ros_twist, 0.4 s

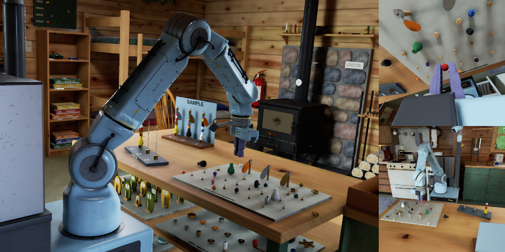R 558 -58 108, 0 -1 -100, -27 -96 1, 12. Base. Camera -426 -871 432, 67 72 -19, 74 -67 6

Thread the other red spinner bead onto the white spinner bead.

twist: {linear: {x: -0.019, y: 0.281, z: 0.048}, angular: {x: -0.01, y: -0.03, z: 0.00}}
gripper: {position: 0.009}
cmd_vel: {linear: {x: 0.000, y: 0.000}, angular: {z: 0.000}}
